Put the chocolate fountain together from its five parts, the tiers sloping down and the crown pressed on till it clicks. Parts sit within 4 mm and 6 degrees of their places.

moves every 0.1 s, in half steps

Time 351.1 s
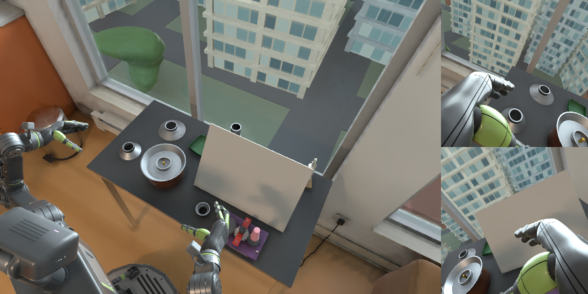C554 R487702337448546572581499559096t515488623i521606624m504606625r487607622l472604602e509741243 L369712418579560507511498401096t515512623i521394624m504394625r487393622l472396602e301751377

R502500499 L502498499
E493500
E475501
E448502
E418503
E390504
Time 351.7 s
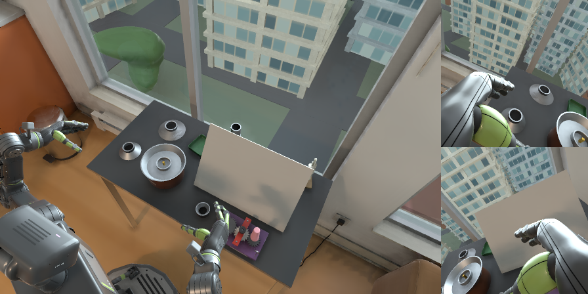C554 R487702337448546572581499559096t515488623i521606624m504606625r487607622l472604602e509741243 L369712417580560507511498401096t515512623i521394624m504394625r487393622l472396602e302751377

E365504
E348505
E337505
E335506
E340506
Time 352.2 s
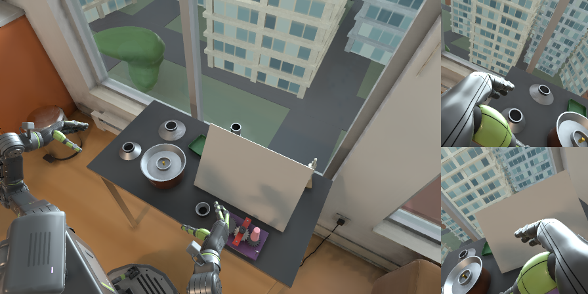C554 R487702337448546572581499559096t515488623i521606624m504606625r487607622l472604602e509741243 L369712417580560507511498401096t515512623i521394624m504394625r487393622l472396602e302751377

E352505
E371504
E396503
E426503
E457502
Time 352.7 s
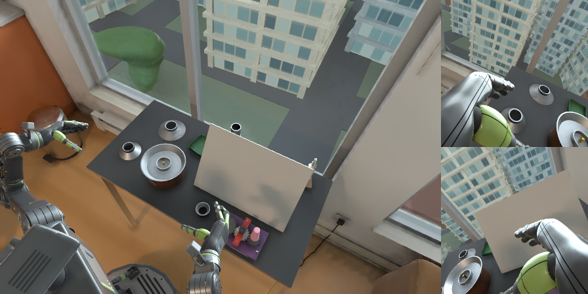C554 R487702337448546572581499559096t515488623i521606624m504606625r487607622l472604602e509741243 L369712417580560507511498401096t515512623i521394624m504394625r487393622l472396602e302751377

hold
hold
hold
hold
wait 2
E503500
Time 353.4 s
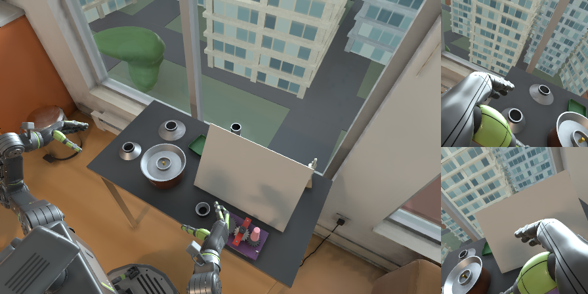C554 R487702337448546572581499559096t515488623i521606624m504606625r487607622l472604602e509741243 L369712417580560507511498401096t515512623i521394624m504394625r487393622l472396602e302751377

E516500
E541502
E572503
E603505
E628506
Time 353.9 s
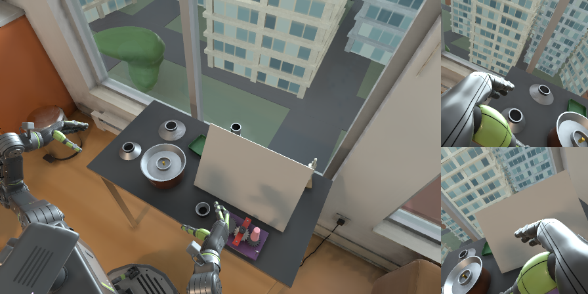C554 R487702337448546572581499559096t515488623i521606624m504606625r487607622l472604602e509741243 L369712417580560507511498401096t515512623i521394624m504394625r487393622l472396602e302751377

E647507
E657507
E658507
E650507
E633506
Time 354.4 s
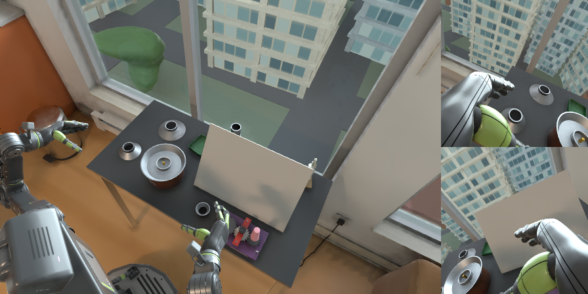C554 R487702337448546572581499559096t515488623i521606624m504606625r487607622l472604602e509741243 L369712417580560507511498401096t515512623i521394624m504394625r487393622l472396602e302751377

E609505
E579504
hold
hold
hold
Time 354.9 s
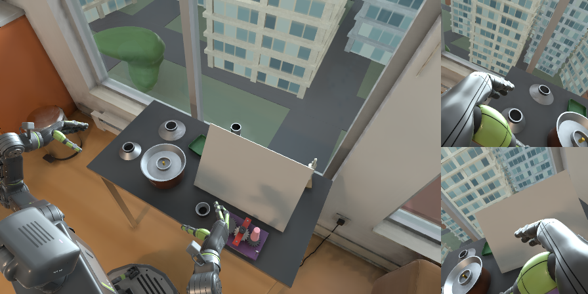C554 R487702337448546572581499559096t515488623i521606624m504606625r487607622l472604602e509741243 L369712417580560507511498401096t515512623i521394624m504394625r487393622l472396602e302751377

hold
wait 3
R502498499
R502492499e500492500 L502492499e500492500
R503480501e500480500 L502478499e500480500
R503466501e500466500 L503466501e500466500
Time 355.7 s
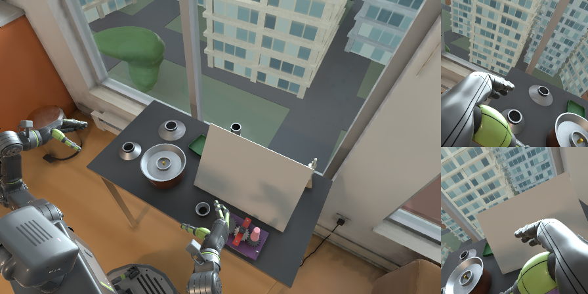C554 R487699337448546572581499559096t515488623i521606624m504606625r487607622l472604602e509739243 L369709417580560507511498401096t515512623i521394624m504394625r487393622l472396602e301749377

R502456499e501458502 L503456501e499458503
R502450499e503454505 L502448499e500452507
R502454499e501456504 L500452500e501454504
R502456499e501458502 L500456500e501458502
R502460499e500460500 L502460499e499462498
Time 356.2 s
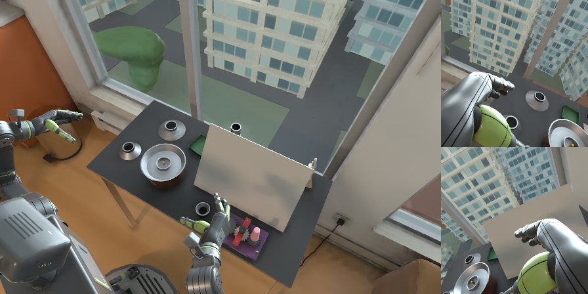C554 R487687337448546572581499559096t515488623i521606624m504606625r487607622l472604602e509727244 L369698418579560507511498401096t515512623i521394624m504394625r487393622l472396602e302737378

R503460501e500460500 L502460499e500460500
R502464499e499464498 L502462499e502464499
R502458499e500460500 L502456499e500458500
R502458499e500458500 L502456499e500458500
R500460500e500460500 L502460499e500460500
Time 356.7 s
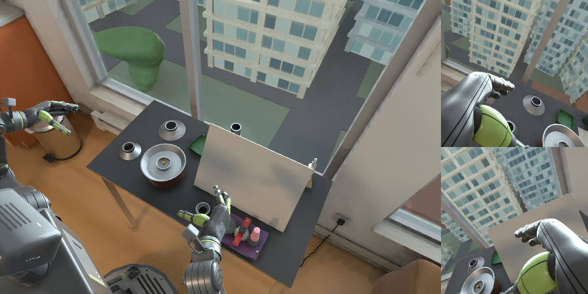C554 R487675337448546572581499559096t515488623i521606624m504606625r487607622l472604602e509716244 L369686417579560507511498401096t515512623i521394624m504394625r487393622l472396602e301726378

R500462500e500462500 L500460500e500462500
R502460499e500462500 L500460500e500462500
R502462499e499464498 L502462499e501462497
R502466499e498464497 L502464499e501466494
R502470499e496468493 L502470499e500470490
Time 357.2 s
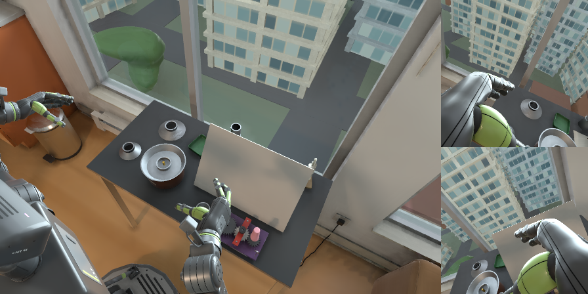C554 R487665337448546572581499559096t515488623i521606624m504606625r487607622l472604602e509706243 L369676418580560507511498401096t515512623i521394624m504394625r487393622l472396602e302716377

R502482499e498482494 L502482499e500482493
hold
hold
hold
hold
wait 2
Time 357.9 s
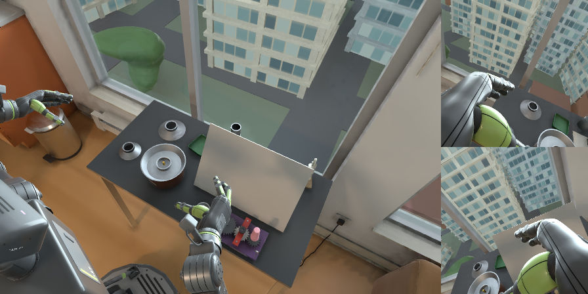C554 R487664337448546572581499559096t515488623i521606624m504606625r487607622l472604602e509703243 L369675418579560507511498401096t515512623i521394624m504394625r487393622l472396602e301714377

R504498502501500502500
R511498509502502503500e501494497
R518496516503504505500e503490493
R526496524506506508500e502486489
R533498531507508510500e502484489
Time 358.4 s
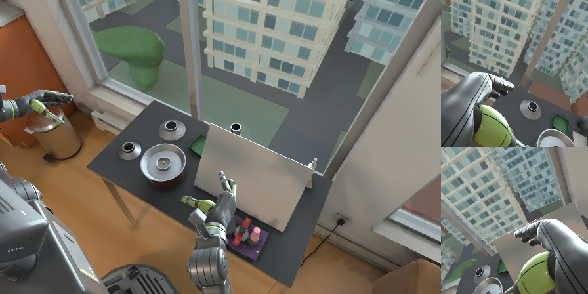C554 R490664341448542574582501557096t515488623i521606624m504606625r487607622l472604602e509702242 L369675418580560507511498401096t515512623i521394624m504394625r487393622l472396602e301714377

R544500536508512512500e503480493
R552504537509514513500e503480486
R563506539511516512500e503476483
R575512536511518512500e502474482
R586520531512520511500e500474476
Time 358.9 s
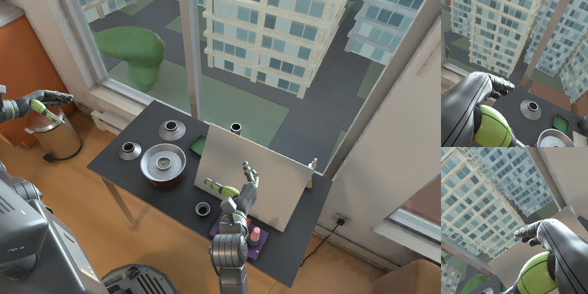C554 R508666352455529585589506545096t515488623i521606624m504606625r487607622l472604602e510696238 L369675418579560507511498401096t515512623i521394624m504394625r487393622l472396602e301714377

R596526524513522508500e499472474
R605532516513522505500e499474477
R610538502512522504500e498474475
R615544487513522501500e495478472
R617548469512522499500e493476468
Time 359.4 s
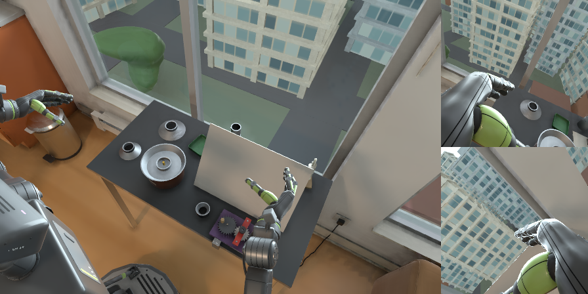C554 R538676354472517594596505528096t515488623i521606624m504606625r487607622l472604602e509689231 L369675418579560507511498401096t515512623i521394624m504394625r487393622l472396602e301714377

R612552455511520498500e491478465
R606552443508518494500e491480470
R598556431507514493500e489484466
R587554422505512494500e489488469
R577554414503510493500e489486469
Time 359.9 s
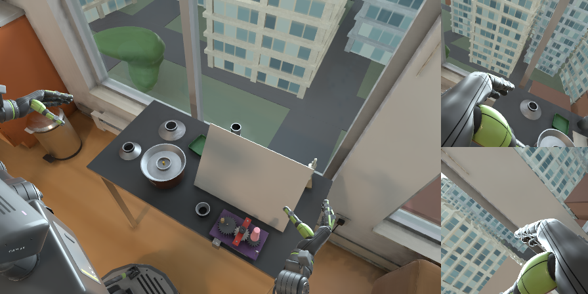C554 R564691336485512598599498515096t515488623i521606624m504606625r487607622l472604602e507684223 L369674418580560507511498401096t515512623i521394624m504394625r487393622l472396602e301714377

R563550411501506494500e489486473
R551548412499504496500
R539546415499502496500
R531540421498500497500
R522536429
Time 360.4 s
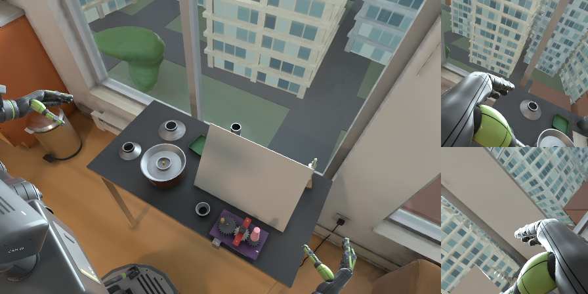C554 R576704313487513598599494513096t515488623i521606624m504606625r487607622l472604602e503682216 L369674417579560507511498401096t515512623i521394624m504394625r487393622l472396602e301714377

R516528441497500499500
R509524453e494494487
R505518465497498499500
R504508481
R502506492
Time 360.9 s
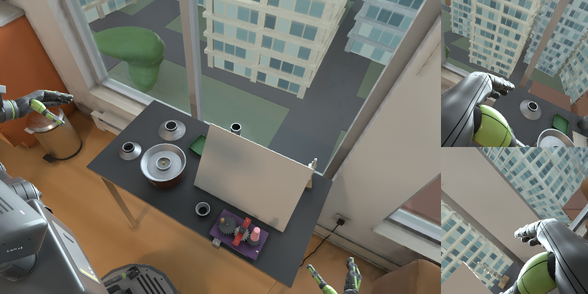C554 R578709303486515598599494515096t515488623i521606624m504606625r487607622l472604602e502681213 L369675417579560507511498401096t515512623i521394624m504394625r487393622l472396602e301714376

hold
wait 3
R498496501
hold
hold
hold
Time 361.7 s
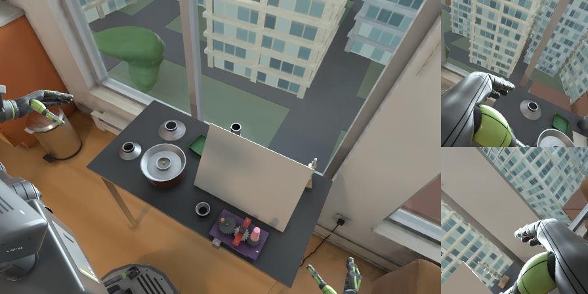C554 R578709303486515598599494515096t515488623i521606624m504606625r487607622l472604602e502681213 L369674417579560507511498401096t515512623i521394624m504394625r487393622l472396602e301714376

B504497504
B514492513
R504500502 B527485525
B538478535
B547473542
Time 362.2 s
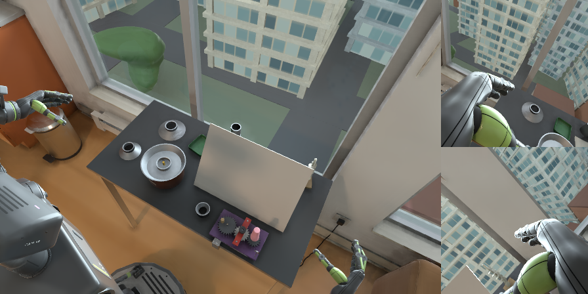C554 R584707314482515597598494519096t515488623i521606624m504606625r487607622l472604602e518681223 L370674418579560512516498401096t515512623i521394624m504394625r487393622l472396602e307713373

B551471546
B551471546
B549473544
B543476539
B533481531
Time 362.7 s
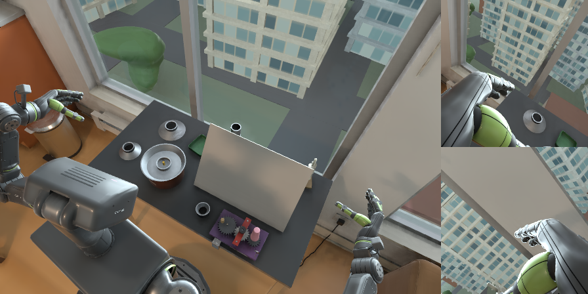C554 R610709358464515592593495537096t515488623i521606624m504606625r487607622l472604602e556681253 L381674421575560526534498406096t515512623i521394624m504394625r487393622l472396602e324714365

B521488520
B509495508
hold
hold
hold
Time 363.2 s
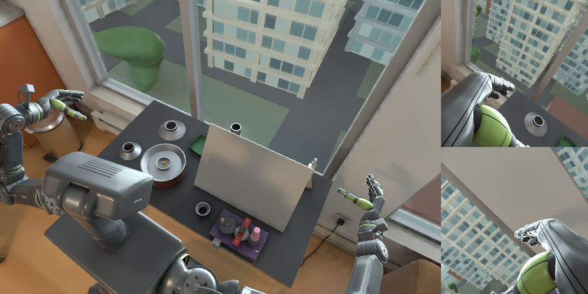C554 R613708366461515591591494540096t515488623i521606624m504606625r487607622l472604602e564681259 L381674422575560528537498407096t515512623i521394624m504394625r487393622l472396602e328714364

hold
hold
hold
hold
hold
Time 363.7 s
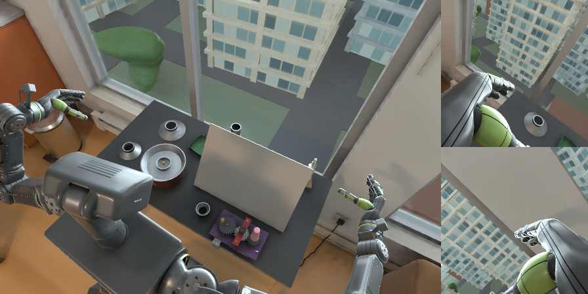C554 R613709367461515591591494540096t515488623i521606624m504606625r487607622l472604602e564681260 L382674422575560528537498407096t515512623i521394624m504394625r487393622l472396602e327714364

hold
hold
Rr500499500
Ri501500500m501500500r500480501l501492504
Ri502500500r501448487l503463506
Ri502500500m502500500r502437457l507439486
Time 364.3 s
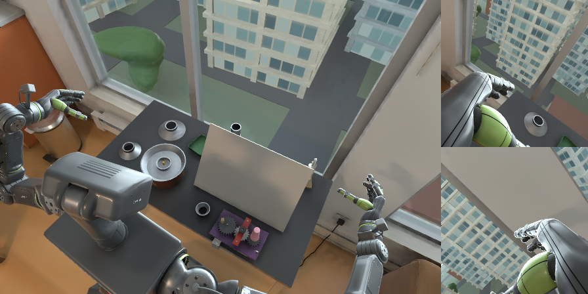C554 R613709367461515591591494540096t515488623i522605624m504606625r488594623l472599605e564681260 L382674422575560528537498407096t515512623i521394624m504394625r487393622l472396602e327714364

Rr502458447l506446460
Rr502486460l505473456
Rr501499487l501496474
Rr500500498l500500491
R499500503t500505501i501492501m500494500r500500497l500501494 L497500499500502500500t500495501i500505501m500506500r500506500l500504502
